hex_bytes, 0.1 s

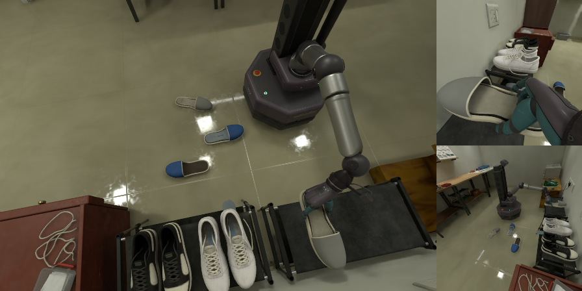R 334 825 37, 11 83 -54, -98 0 -19, 53, tips 15 0 125, 15 91 126, 7 45 63, -11 43 55, -22 42 51. Base. Camera 1308, -3 93 36, 100 3 0

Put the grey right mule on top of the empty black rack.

8008008008008008009AD8008008008008008008008008008008008008008008008467C9802
